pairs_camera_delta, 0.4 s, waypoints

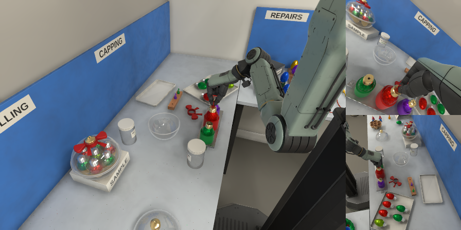R 189 -60 936, -3 75 66, -91 -30 29, 0, tips 19 51 149, 23 63 150, 8 54 78, -13 51 69. Base. Camera 713, -1 -77 -64

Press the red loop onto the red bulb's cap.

position x=+0 y=+11 z=+5 rotation rx=+0.2 ry=-0.1 rz=+0.0 thumb thumb_x=+1 thumb_y=+7 thumb_z=-2 index index_x=+1 index_y=-7 index_z=-2 middle middle_x=+0 middle_y=-1 middle_z=+1 ring ring_x=+0 ring_y=-1 ring_z=+1 | base forward=+0 left=+0 turn_left=+0.0
